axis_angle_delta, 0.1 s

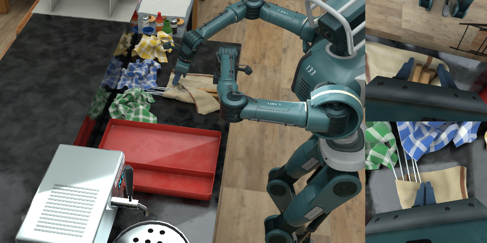R 604 -130 38, 31 0 -95, 0 -100 0, 2. L 407 -77 17, 1 0 -100, 1 100 0, 60. Base. Camera 341 1548 1359, 10 -73 -67, -99 -15 1

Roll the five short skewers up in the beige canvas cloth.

right position: 0.0 0.0 0.0; gripper: 0.4
left position: 0.7 0.0 0.0; rotation: -0.51 -0.19 -0.84 0.1
